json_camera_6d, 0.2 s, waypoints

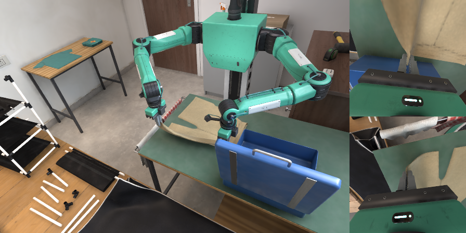R -82 33 1102, 12 75 65, 53 -60 60, 3. L 248 129 1011, 12 75 65, 54 -60 59, 8. Base. Camera 1610, -11 -75 -65
{"right": {"position": [-0.082, 0.033, 1.102], "rotation": [-0.840, -0.276, 0.468, 0.530, -0.603, 0.596], "gripper": 0.003}, "left": {"position": [0.248, 0.129, 1.011], "rotation": [-0.833, -0.278, 0.478, 0.539, -0.599, 0.592], "gripper": 0.008}, "base": [0.000, 0.000, 0.000]}

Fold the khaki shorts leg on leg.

{"right": {"position": [-0.071, -0.003, 1.098], "rotation": [-0.838, -0.278, 0.470, 0.532, -0.607, 0.590], "gripper": 0.006}, "left": {"position": [0.254, 0.109, 1.009], "rotation": [-0.834, -0.277, 0.478, 0.538, -0.602, 0.590], "gripper": 0.005}, "base": [0.000, 0.000, 0.000]}
